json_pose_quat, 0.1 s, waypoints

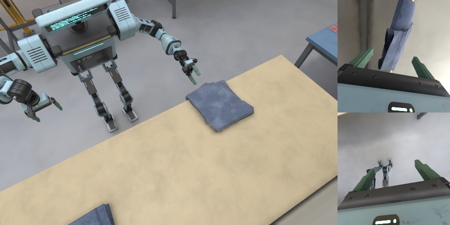R 401 -329 174, 0 6 -100, 2 -100 -6, 110. L 487 539 0, 98 0 -20, 20 1 98, 108. Base. Camera 1186 -43 1058, -46 24 -86, 50 86 -3
{"right": {"position": [0.401, -0.329, 0.174], "rotation": [0.032, -0.999, -0.009, -0.002], "gripper": 0.110}, "left": {"position": [0.487, 0.539, 0.000], "rotation": [0.451, 0.543, 0.551, 0.445], "gripper": 0.108}, "base": [0.000, 0.000, 0.000]}

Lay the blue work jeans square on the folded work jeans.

{"left": {"position": [0.510, 0.541, -0.010], "rotation": [0.457, 0.538, 0.546, 0.451]}}
